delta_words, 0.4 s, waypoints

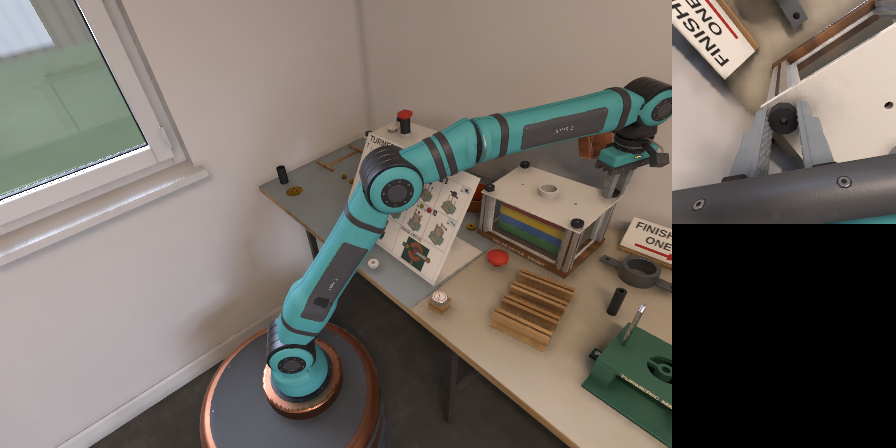R 596 583 761, 0 100 2, -96 1 -27, 23. Base. Camera 754, -9 60 79, 99 15 0

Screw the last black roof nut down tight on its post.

R near 1 ccw 23 open 12 B500500500
